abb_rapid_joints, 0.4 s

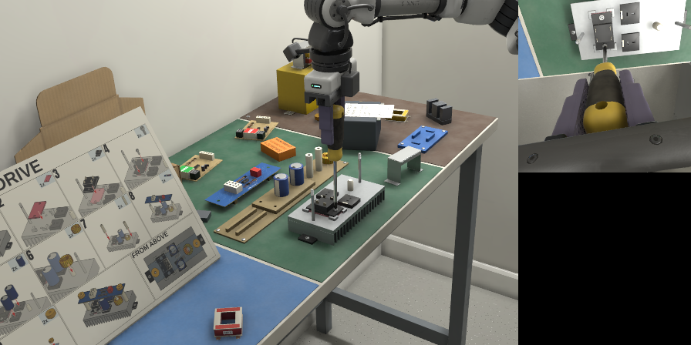R joints 31 113 -74 110 -63 96 54, 605 213 198, 1 0 -100, 50 -87 1, 31. Torso joints 616. Base. Camera -306 831 697, 79 -41 -46, -49 -87 -7
MoveAbsJ [30.8,113.5,-73.5,110.2,-62.6,96.2,54.3], vmax, fine, tool0;
g_MoveTo 31.3;
Set_torso [616.0];
Set_base [0.0,0.0,0.0];

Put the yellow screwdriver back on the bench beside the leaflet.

MoveAbsJ [30.7,115.2,-71.8,108.0,-60.6,97.9,54.8], vmax, fine, tool0;
g_MoveTo 21.8;
